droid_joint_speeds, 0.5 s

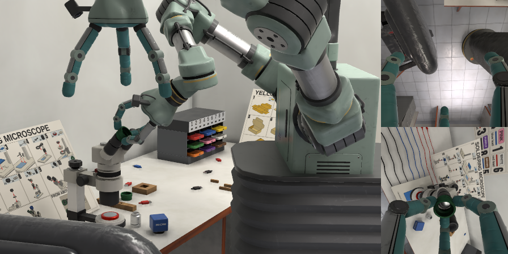R joints 124 6 -109 127 -144 118 -32, 469 -50 322, 71 -28 -65, 11 -86 50, 31, tips 0 -24 144, 20 12 145, -20 12 145. L joints 151 50 -126 76 -120 149 -131, 427 421 505, -1 0 -100, 0 -100 0, 142, tips 0 82 147, 71 -41 147, -71 -41 147. Torso joints 335. Base. Camera 317 1349 638, 0 -98 -21, -100 0 2

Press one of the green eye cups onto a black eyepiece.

[-0.02, 0.04, 0.03, -0.12, 0.10, -0.05, -0.12, 0.88, 0.000, 0.000, 0.000, 0.000, 0.000, 0.000, 0.000, 0.000, 0.000, 0.00, 0.00, 0.00, 0.00, 0.00, 0.00, 0.00, 0.00, 0.000, 0.000, 0.000, 0.000, 0.000, 0.000, 0.000, 0.000, 0.000, 0.000, 0.000, 0.000, 0.000]
